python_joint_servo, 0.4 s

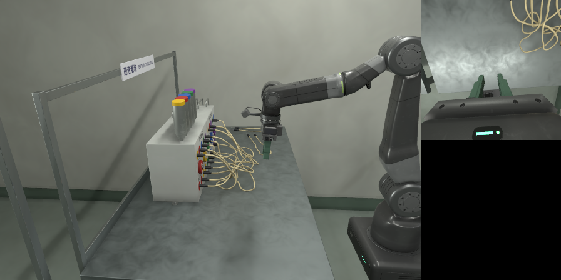R joints 5 17 84 0 74 -6, 492 -104 256, 9 0 -100, 1 -100 1, 30. Torso joints 410. Base. Camera 549 877 686, 14 -92 -36, -99 -13 -5
arm.servo_j([0.090, 0.290, 1.471, 0.003, 1.292, -0.096])
arm.gripper.move(0.030)
torso.move(0.410)
base.move(0.000, 0.000, 0.000)

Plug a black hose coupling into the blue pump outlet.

arm.servo_j([0.092, 0.292, 1.468, 0.004, 1.294, -0.098])
base.move(0.000, -0.008, 0.000)
